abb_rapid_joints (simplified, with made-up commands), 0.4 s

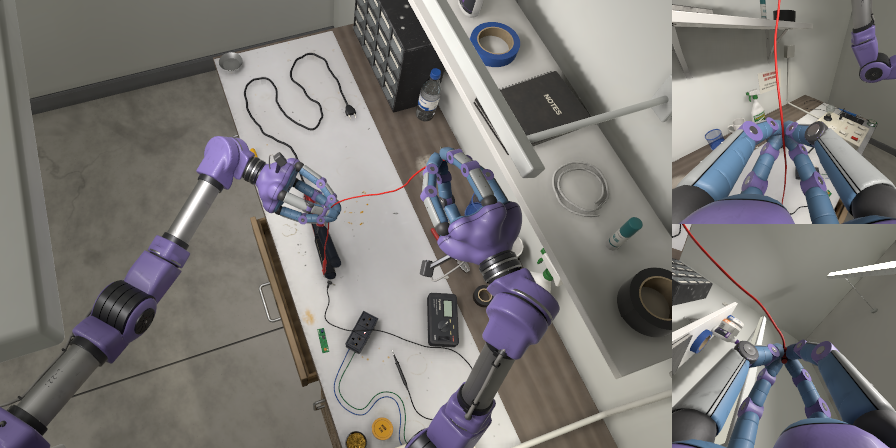R joints 64 38 90 104 -78 10, 726 -337 1577, 76 64 7, 2 -14 99, 7, tips 0 -12 179, 14 3 178, 0 14 177, -13 -2 178. L joints 71 -11 29 111 -109 91, 757 -137 1218, -12 -98 -18, -71 -4 70, 0, tips 0 9 180, 10 -1 180, 0 -10 180, -10 -1 180. Camera 178 -304 2380, 43 11 -90, 31 -95 3
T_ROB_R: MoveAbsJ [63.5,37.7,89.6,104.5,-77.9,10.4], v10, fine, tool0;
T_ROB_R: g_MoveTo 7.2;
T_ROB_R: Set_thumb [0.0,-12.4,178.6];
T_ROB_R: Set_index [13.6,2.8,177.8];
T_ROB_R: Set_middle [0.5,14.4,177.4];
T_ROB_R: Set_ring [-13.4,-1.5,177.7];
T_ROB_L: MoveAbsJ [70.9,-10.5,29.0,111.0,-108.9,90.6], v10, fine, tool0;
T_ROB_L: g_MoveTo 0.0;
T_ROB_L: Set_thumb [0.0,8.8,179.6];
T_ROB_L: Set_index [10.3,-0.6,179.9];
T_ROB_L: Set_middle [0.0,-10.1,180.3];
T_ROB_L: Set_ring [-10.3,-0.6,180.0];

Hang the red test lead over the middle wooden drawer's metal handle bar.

T_ROB_R: MoveAbsJ [54.6,46.8,91.5,110.3,-79.7,20.1], v300, fine, tool0;
T_ROB_R: g_MoveTo 0.0;
T_ROB_R: Set_thumb [0.0,0.6,170.9];
T_ROB_R: Set_index [-5.4,0.5,166.1];
T_ROB_R: Set_middle [-0.2,-2.9,167.1];
T_ROB_R: Set_ring [4.9,-0.5,166.4];
T_ROB_L: MoveAbsJ [71.7,-10.2,29.3,112.4,-110.3,92.0], v40, fine, tool0;
T_ROB_L: Set_thumb [0.0,-7.9,169.1];
T_ROB_L: Set_index [-13.7,-0.4,164.1];
T_ROB_L: Set_middle [0.0,14.2,164.4];
T_ROB_L: Set_ring [13.7,-0.4,164.2];
